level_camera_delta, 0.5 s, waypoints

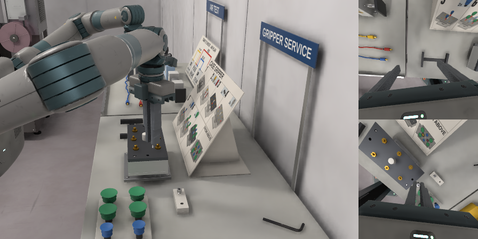R -67 427 904, 1 100 -1, 71 -1 -71, 12. L -170 422 1404, -1 100 0, 34 0 -94, 127. Base. Camera 584, 0 38 92, 100 -1 0

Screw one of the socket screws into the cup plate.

R485526518500498501488 L500500500 B500500500
